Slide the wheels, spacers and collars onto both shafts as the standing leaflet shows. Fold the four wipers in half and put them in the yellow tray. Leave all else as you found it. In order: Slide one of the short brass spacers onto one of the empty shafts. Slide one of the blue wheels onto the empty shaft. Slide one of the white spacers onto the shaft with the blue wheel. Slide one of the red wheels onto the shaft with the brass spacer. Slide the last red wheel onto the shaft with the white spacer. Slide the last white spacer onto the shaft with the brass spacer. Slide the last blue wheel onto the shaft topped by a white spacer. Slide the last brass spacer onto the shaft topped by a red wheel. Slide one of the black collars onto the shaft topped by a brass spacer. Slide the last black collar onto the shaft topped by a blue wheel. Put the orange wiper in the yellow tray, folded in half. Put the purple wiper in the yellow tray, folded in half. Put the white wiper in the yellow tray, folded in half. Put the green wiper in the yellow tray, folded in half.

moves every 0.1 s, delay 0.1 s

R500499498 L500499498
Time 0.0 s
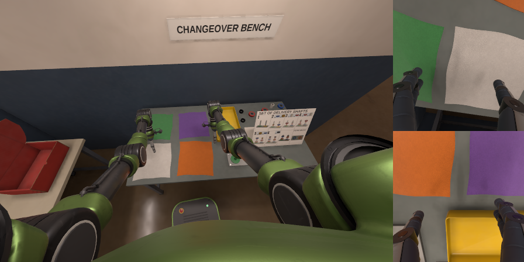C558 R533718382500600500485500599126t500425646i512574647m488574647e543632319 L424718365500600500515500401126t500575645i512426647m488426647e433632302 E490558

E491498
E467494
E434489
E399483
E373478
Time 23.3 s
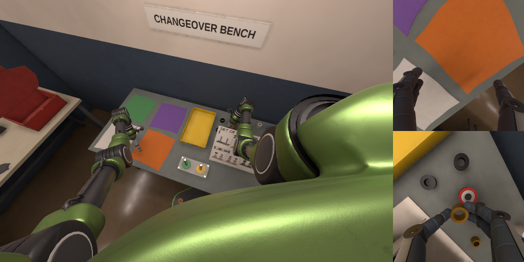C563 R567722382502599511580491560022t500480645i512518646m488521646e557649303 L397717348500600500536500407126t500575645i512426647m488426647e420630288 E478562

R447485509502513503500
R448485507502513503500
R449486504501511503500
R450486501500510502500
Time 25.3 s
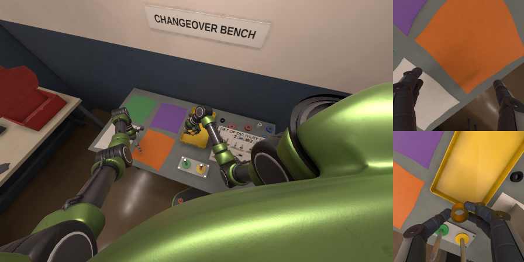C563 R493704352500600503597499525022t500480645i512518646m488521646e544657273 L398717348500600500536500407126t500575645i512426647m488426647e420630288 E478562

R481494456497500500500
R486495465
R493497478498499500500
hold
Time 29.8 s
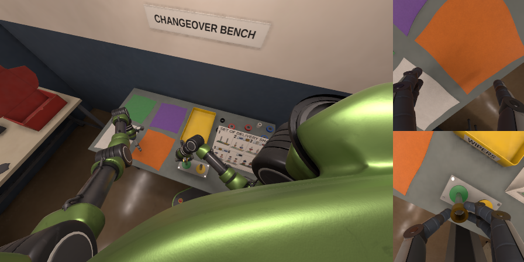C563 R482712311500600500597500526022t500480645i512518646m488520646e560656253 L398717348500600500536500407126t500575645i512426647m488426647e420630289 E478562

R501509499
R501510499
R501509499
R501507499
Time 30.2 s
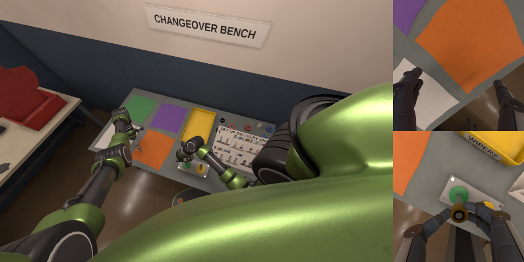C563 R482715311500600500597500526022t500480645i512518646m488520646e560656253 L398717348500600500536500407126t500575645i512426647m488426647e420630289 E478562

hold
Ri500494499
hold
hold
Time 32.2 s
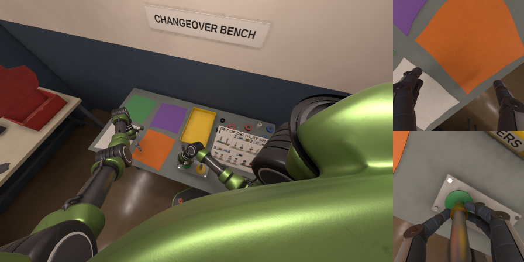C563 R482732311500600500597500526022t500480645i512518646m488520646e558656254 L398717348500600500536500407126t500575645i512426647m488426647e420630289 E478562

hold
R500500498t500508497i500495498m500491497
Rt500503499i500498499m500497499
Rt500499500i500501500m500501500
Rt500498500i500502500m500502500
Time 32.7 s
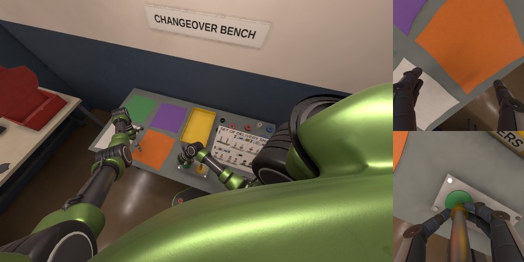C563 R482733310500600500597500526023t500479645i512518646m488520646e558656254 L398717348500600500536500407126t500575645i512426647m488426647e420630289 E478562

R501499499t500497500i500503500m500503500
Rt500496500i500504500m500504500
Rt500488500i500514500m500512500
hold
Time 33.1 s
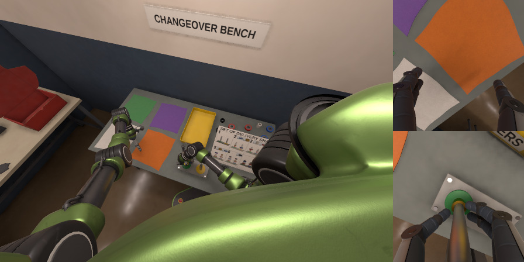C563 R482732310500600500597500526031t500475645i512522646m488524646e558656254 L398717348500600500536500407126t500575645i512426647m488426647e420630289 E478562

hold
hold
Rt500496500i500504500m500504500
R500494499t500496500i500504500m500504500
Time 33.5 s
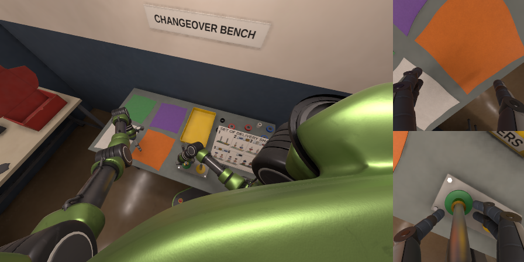C563 R482732310500600500597500526052t500465645i512534646m488534646e558656254 L398717348500600500536500407126t500575645i512426647m488426647e420630289 E478562

R500488499t500496500i500504500m500504500
R500478499t500495500i500505500m500505500
R501470499
R501462499t500493500i500506500m500506500
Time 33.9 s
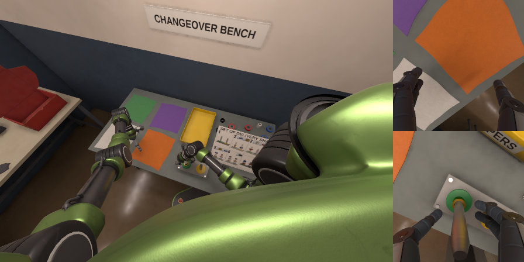C563 R482728310500600500597500526061t500460645i512539646m488539646e559656254 L398717348500600500536500407126t500575645i512426647m488426647e420630289 E478562

R501458499t500496500i500504500m500504500
R500457499t500493500i500507500m500507500
R500459499500500499500
R500465499
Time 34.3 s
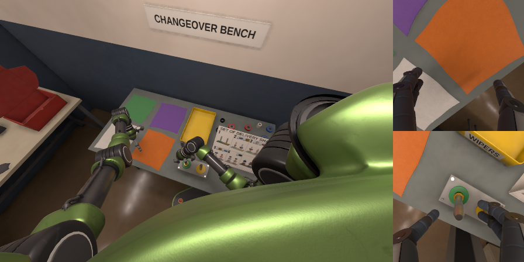C563 R482713310500600500597500526075t500453645i512545647m488546646e560656253 L398717348500600500536500407126t500575645i512426647m488426647e420630289 E478562

R500472499
R500483499
R500491499
hold
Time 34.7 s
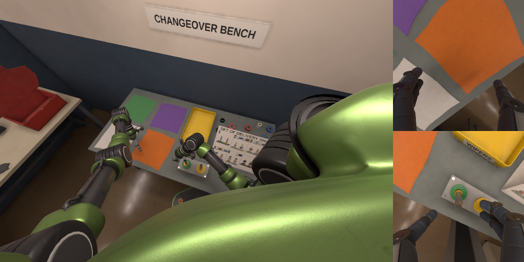C563 R482705310501600500597499526078t500452645i512547646m488547646e560656253 L398717348500600500536500407126t500575645i512426647m488426647e420630289 E478562

hold
hold
B500499500
B504491500
B511478500
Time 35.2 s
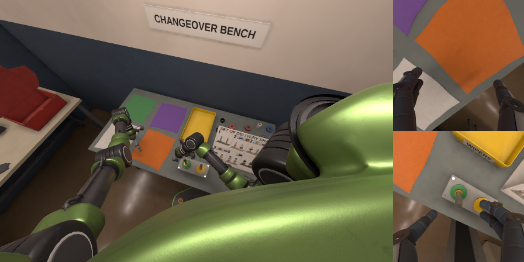C562 R482705310501600500597499526078t500452645i512547646m488547646e560656254 L398717348500600500536500407126t500575645i512426647m488426647e421630290 E478562

B518466500
R506501505 B520462500
B517466500
B510479500
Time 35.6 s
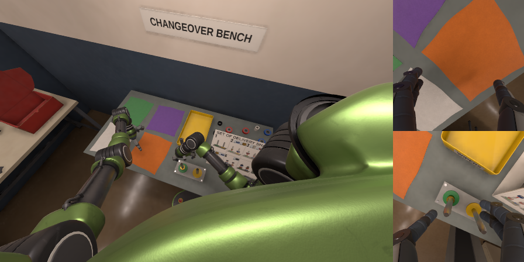C562 R483705312501600500597499526078t500452645i512547646m488547646e561656255 L399717349500600500536500407126t500575645i512426647m488426647e422630291 E478562

hold
hold
hold
hold
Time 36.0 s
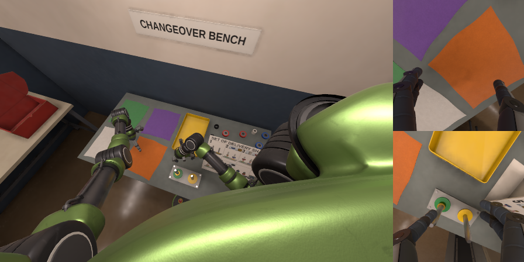C563 R481705309501600500597499526078t500452645i512547646m488547646e559656252 L396717347500600500536500407126t500575645i512426647m488426647e419631287 E478562

hold
hold
hold
hold
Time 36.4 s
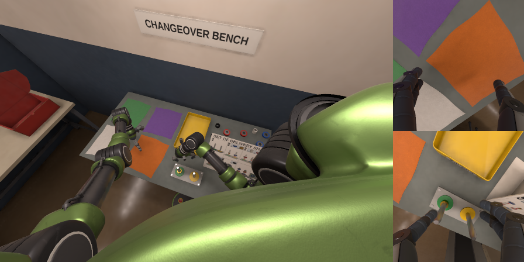C562 R483705311501600500597499526078t500452645i512547646m488547646e560656254 L398717349500600500536500407126t500575645i512426647m488426647e421630290 E478562

hold
hold
hold
hold
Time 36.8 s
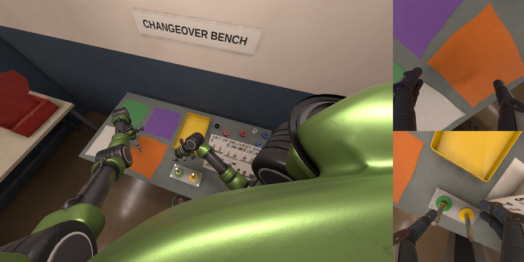C563 R482705310501600500597499526078t500452645i512547646m488547646e559656253 L398717348500600500536500407126t500575645i512426647m488426647e420630289 E478562

R504500512
R507500525501501501500
R511501541502502501500
R514501552502504501500
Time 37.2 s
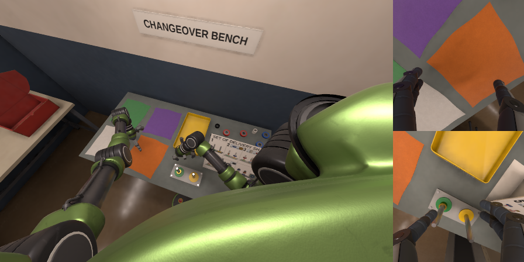C563 R483705315500600500597500525078t500452645i512547646m488547646e556656254 L397717348500600500536500407126t500575645i512426647m488426647e420630289 E478562

R516502559502504501500
R518502561502504501500
R519503559503504500500
R520503557503504500500
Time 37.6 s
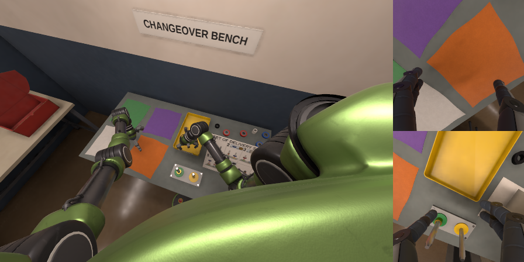C563 R489706335499600502598501521078t500452645i512547646m488547646e549658263 L398717348500600500536500407126t500575645i512426647m488426647e420630289 E478562

R520503554503504500500
R521503552503503501500 L501499498
R523503549503503501500
R526504548503503500500
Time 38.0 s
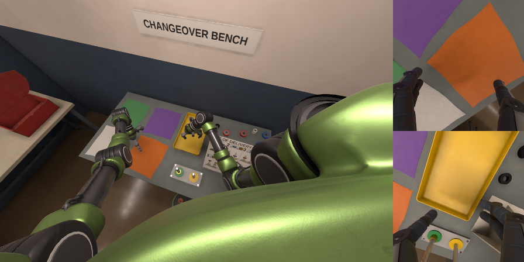C563 R495707351498600505599501517078t500452645i512547646m488547646e545657271 L398717348500600500536500407126t500575645i512426647m488426647e420630288 E478562

R533505546
R541505545502502499500
R549506542502501499500
R555507538502501499500
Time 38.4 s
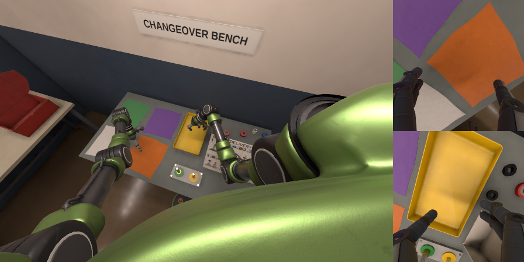C563 R506709367498600507599501515078t500452645i512547646m488547646e544656281 L398717348500600500536500407126t500575645i512426647m488426647e420630288 E478562

R559508532502501498500
R560508527502502498500
R559508519
R557507512
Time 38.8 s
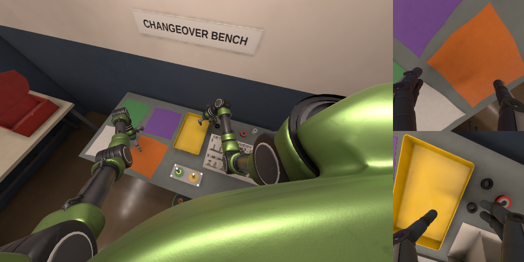C563 R528712380499600509599499513078t500452645i512547646m488547646e547654291 L398717347500600500536500407126t500575645i512426647m488426647e420630288 E478562

R557507504501500498500
R557507500
R558508497500499498500
R560508496
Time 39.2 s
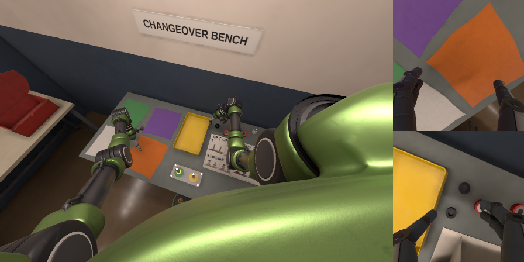C563 R547715382501599510599498513078t500452645i512547646m488547646e552653293 L398717347500600500536500407126t500575645i512426647m488426647e420630288 E478562

R562508495499499498500
R564509494
R564509492499499498500
R563509490
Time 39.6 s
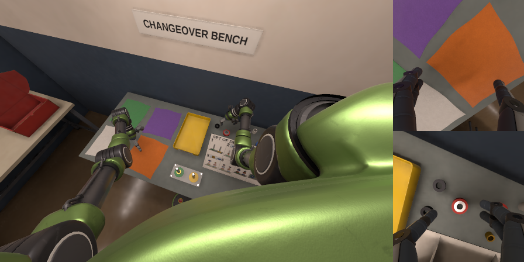C563 R568718380502600509599497514078t500452645i512547646m488547646e558652296 L398717348500600500536500407126t500575645i512426647m488426647e420630288 E478562

R561509489499499498500
R559510488499499499500
R557510486498497499500
R555511483498495500500
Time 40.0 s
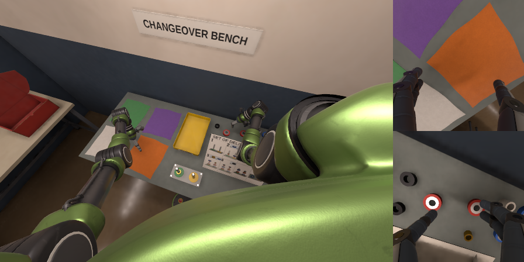C563 R586722377503600508599496515078t500452645i512547646m488547646e564650298 L397717348500600500536500407126t500575645i512426647m488426647e420630288 E478562

R553511477497494500500
R551512471497494500500
R549513465496494500500
R547513461496493500500
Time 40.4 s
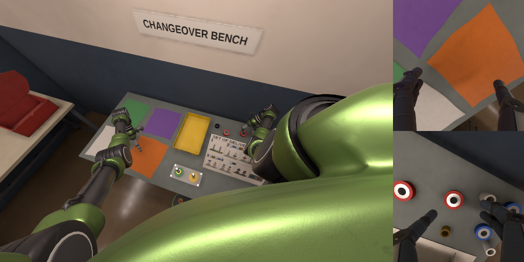C563 R607726368501600505598498522078t500452645i512547646m488547646e575645302 L397717347500600500536500407126t500575645i512426647m488426647e420630288 E478562

R545514457496493500500
R542514455497493500500
R535513459497495500500
R527509467498496500500
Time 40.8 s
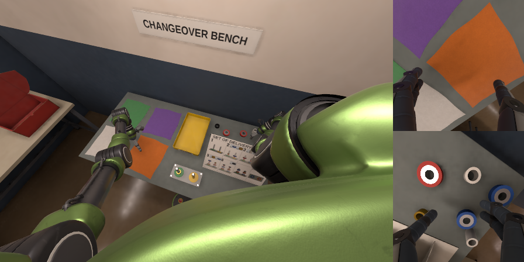C563 R620731356500600502596499529078t500452645i512547646m488547646e581643301 L397717348500600500536500407126t500575645i512426647m488426647e420630288 E478562

R516505480
R507502489
hold
hold
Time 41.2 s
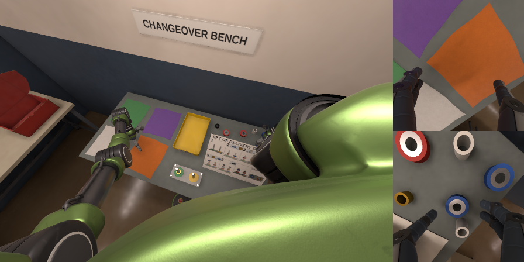C563 R627734347500600500595500532078t500452645i512547646m488547646e585642300 L397717348500600500536500407126t500575645i512426647m488426647e419630288 E478562

hold
hold
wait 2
R498498499
hold
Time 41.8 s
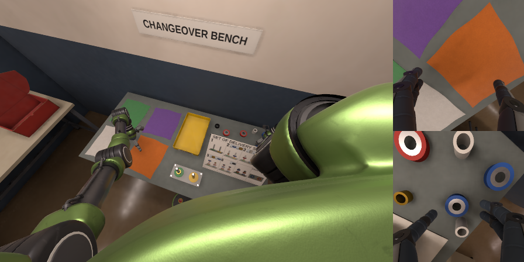C563 R627734347500600500595500532078t500452645i512547646m488547646e585642300 L397717348500600500536500407126t500575645i512426647m488426647e420630288 E478562

hold
hold
hold
R500501498500501500500
R500504498500503500500
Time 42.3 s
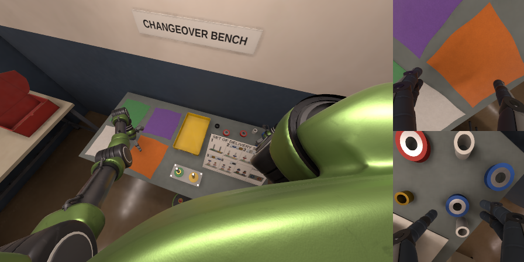C563 R627734347500600500595500532078t500452645i512547646m488547646e585642300 L397717348500600500536500407126t500575645i512426647m488426647e420630288 E478562

R500508498500505500500
R499511498500507500500
R499512498500507500500
R498513497500506500500
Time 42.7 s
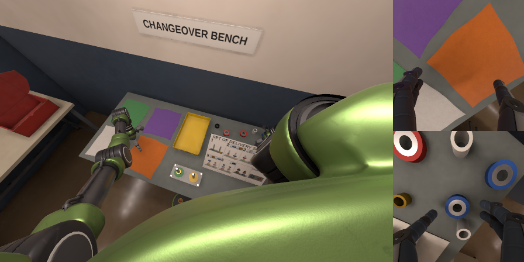C563 R627737347500600500596500526078t500452645i512547646m488547646e587641301 L397717348500600500536500407126t500575645i512426647m488426647e420630288 E478562

R498514496
R497513496
R498510497
R498508497
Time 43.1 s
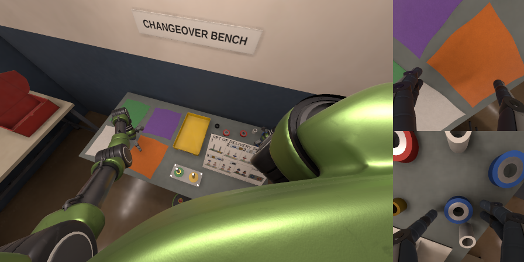C563 R626742346500600499597500523078t500452645i512547646m488547646e589639303 L397717348500600500536500407126t500575645i512426647m488426647e420630288 E478562

hold
hold
hold
hold
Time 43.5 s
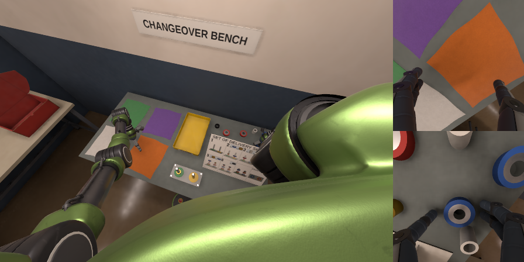C563 R626743346500600500597500523078t500452645i512547646m488547646e590638303 L397717348500600500536500407126t500575645i512426647m488426647e420630288 E478562

Rt500509500i500491500m500491500
Rt500513500i500488500m500488500
Rt500513500i500488500m500488500
Rt500512500i500488500m500488500
Rt500504500i500496500m500497500
